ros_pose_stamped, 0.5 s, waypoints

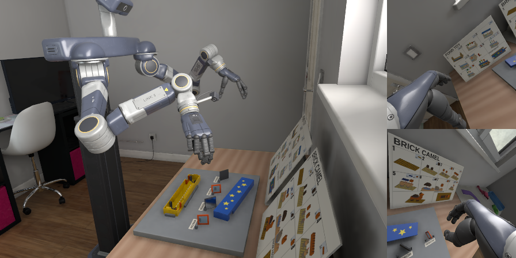R 537 -327 247, 1 -5 -100, 65 -75 4, 22, tips 15 28 124, 23 65 125, 6 65 125, -10 40 66, -21 39 59. L 514 234 326, 0 0 -100, -100 0 0, 96, tips 15 12 123, 21 -106 124, 4 -106 125, -13 -107 122, -28 -104 102. Base. Camera 769 -1037 579, -33 90 -30, 94 33 -5
right_pose: {position: {x: 0.5370, y: -0.3272, z: 0.2473}, orientation: {x: 0.937, y: 0.349, z: -0.002, w: 0.023}}
right_gripper: {position: 0.0219}
right_thumb: {thumb_x: 0.0152, thumb_y: 0.0279, thumb_z: 0.1241}
right_index: {index_x: 0.0234, index_y: 0.0648, index_z: 0.1253}
right_middle: {middle_x: 0.0060, middle_y: 0.0647, middle_z: 0.1250}
right_ring: {ring_x: -0.0102, ring_y: 0.0400, ring_z: 0.0658}
right_little: {little_x: -0.0214, little_y: 0.0394, little_z: 0.0593}
left_pose: {position: {x: 0.5137, y: 0.2340, z: 0.3263}, orientation: {x: 0.707, y: -0.707, z: 0.000, w: 0.001}}
left_gripper: {position: 0.0960}
left_thumb: {thumb_x: 0.0151, thumb_y: 0.0120, thumb_z: 0.1231}
left_index: {index_x: 0.0211, index_y: -0.1057, index_z: 0.1242}
left_middle: {middle_x: 0.0040, middle_y: -0.1062, middle_z: 0.1253}
left_ring: {ring_x: -0.0125, ring_y: -0.1069, ring_z: 0.1215}
left_little: {little_x: -0.0281, little_y: -0.1044, little_z: 0.1022}
base: {forward: 0.0000, left: 0.0000, turn_left: 0.000}

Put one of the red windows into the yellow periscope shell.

right_pose: {position: {x: 0.5342, y: -0.3467, z: 0.0929}, orientation: {x: 0.988, y: 0.149, z: 0.007, w: 0.036}}
right_gripper: {position: 0.0229}
right_thumb: {thumb_x: 0.0151, thumb_y: 0.0274, thumb_z: 0.1245}
right_index: {index_x: 0.0239, index_y: 0.0654, index_z: 0.1258}
right_middle: {middle_x: 0.0060, middle_y: 0.0655, middle_z: 0.1255}
right_ring: {ring_x: -0.0103, ring_y: 0.0400, ring_z: 0.0657}
right_little: {little_x: -0.0207, little_y: 0.0394, little_z: 0.0599}
left_pose: {position: {x: 0.5137, y: 0.2341, z: 0.3261}, orientation: {x: 0.707, y: -0.707, z: -0.001, w: 0.001}}
base: {forward: -0.0001, left: -0.0001, turn_left: 0.000}
